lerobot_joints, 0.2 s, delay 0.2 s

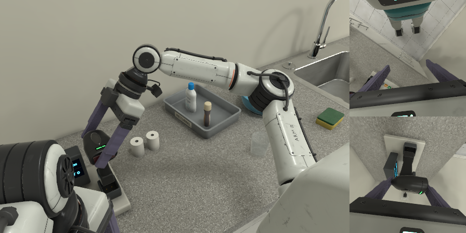R joints -36 114 52 85 130 -70 -32, 544 -345 226, 45 46 -76, -71 70 0, 104. L joints 141 2 -102 71 142 -99 67, 371 -36 274, 0 0 -100, 0 100 0, 128. Torso joints 318. Camera 212 67 708, 22 -75 -62, -97 -26 -3
{"right_j1.pos": -35.8, "right_j2.pos": 114.5, "right_j3.pos": 52.3, "right_j4.pos": 84.5, "right_j5.pos": 129.6, "right_j6.pos": -70.3, "right_j7.pos": -32.3, "right_grip.pos": 82, "left_j1.pos": 141.5, "left_j2.pos": 1.7, "left_j3.pos": -102.4, "left_j4.pos": 71.0, "left_j5.pos": 141.7, "left_j6.pos": -98.6, "left_j7.pos": 67.4, "left_grip.pos": 100, "t1.pos": 317.7}

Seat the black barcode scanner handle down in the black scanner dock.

{"right_j1.pos": -37.0, "right_j2.pos": 112.4, "right_j3.pos": 51.0, "right_j4.pos": 87.6, "right_j5.pos": 128.2, "right_j6.pos": -67.1, "right_j7.pos": -32.4, "right_grip.pos": 74, "left_j1.pos": 141.5, "left_j2.pos": 1.8, "left_j3.pos": -102.4, "left_j4.pos": 71.1, "left_j5.pos": 141.7, "left_j6.pos": -98.6, "left_j7.pos": 67.5, "left_grip.pos": 100, "t1.pos": 317.8}
